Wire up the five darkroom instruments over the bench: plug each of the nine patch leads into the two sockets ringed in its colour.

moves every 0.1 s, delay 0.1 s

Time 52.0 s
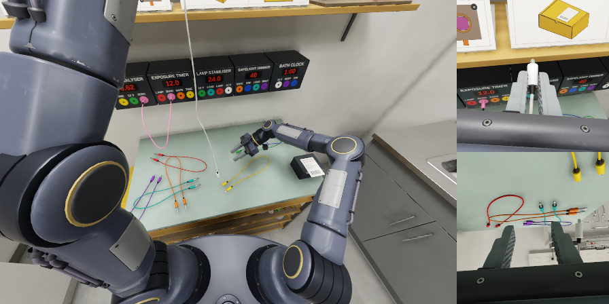C550 R506656372424562479526500404043e590590322 L476506376500543590600500500012e461532265 E500550

hold
hold
hold
hold
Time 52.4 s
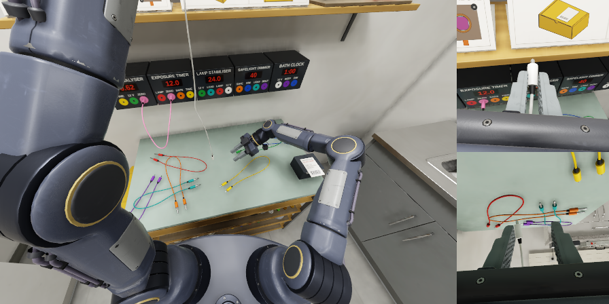C550 R506656372424562479526500404043e590590322 L476506376500543590600500500012e461532265 E500550

hold
hold
hold
hold
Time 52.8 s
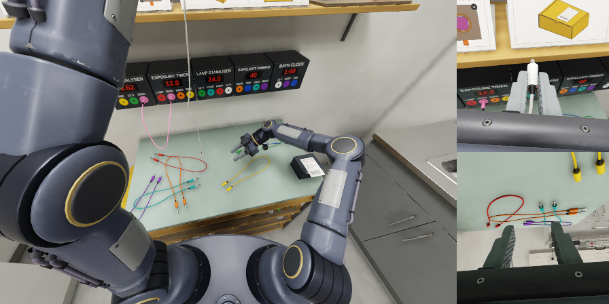C550 R506656372424562479526500404043e590590322 L476506376500543590600500500012e461532265 E500550

hold
hold
hold
hold
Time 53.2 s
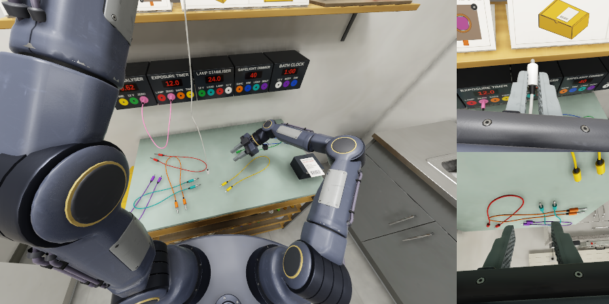C550 R506656372424562479526500404043e590590322 L476506376500543590600500500012e461532265 E500550

hold
hold
hold
hold
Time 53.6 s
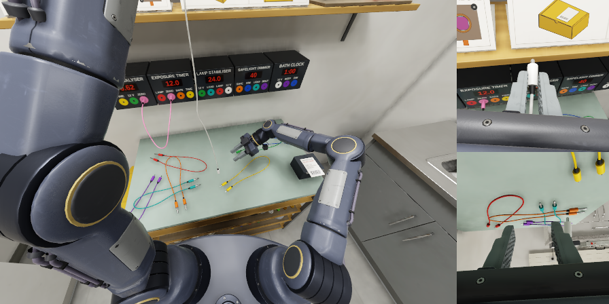C550 R506656372424562479526500404043e590590322 L476506376500543590600500500012e461532265 E500550

hold
hold
hold
hold
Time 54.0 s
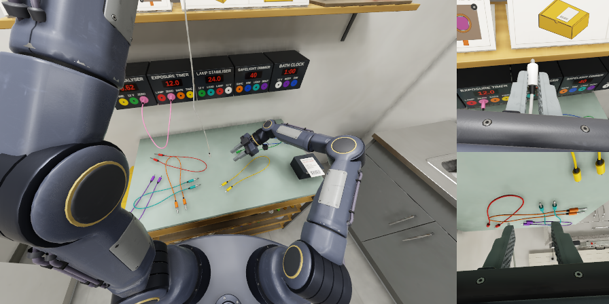C550 R506656372424562479526500404043e590590322 L476506376500543590600500500012e461532265 E500550

hold
hold
hold
hold
